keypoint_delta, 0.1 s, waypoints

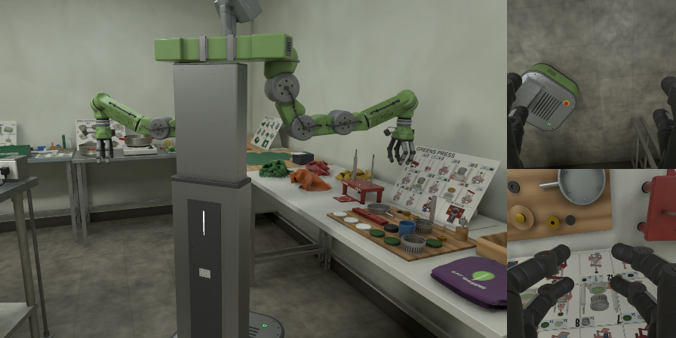R 634 302 1568, -1 100 1, -29 -1 96, 38, tips 18 -27 146, 18 27 146, -18 27 146, -18 -26 146. L -677 328 1677, 0 100 0, -24 0 97, 126, tips 18 74 147, 18 -74 147, -18 -74 147, -18 74 147. Base. Camera 530, 0 22 98, 100 -1 0

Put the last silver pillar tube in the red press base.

R519520441494499501510501495t500500500i500500500m500500500r500500500 L500500501499501499498500498 B500500500
